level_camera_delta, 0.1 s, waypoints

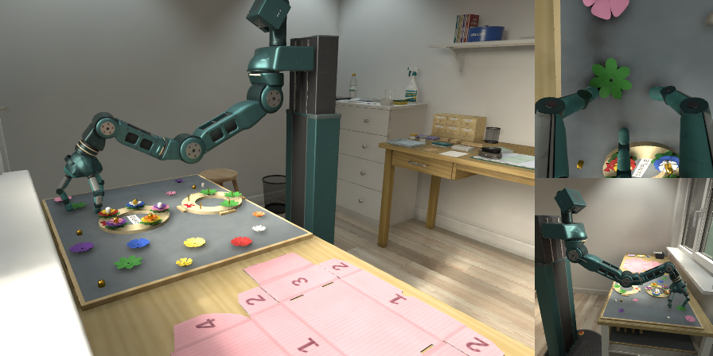R -528 388 1062, 0 100 -1, 94 1 34, 84, tips 0 -50 152, 43 25 152, -43 25 152. Base. Camera 416, 0 28 96, 100 0 0

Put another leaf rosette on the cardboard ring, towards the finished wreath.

R500500508501500499499t500501500i500500500m501500500 B500500500
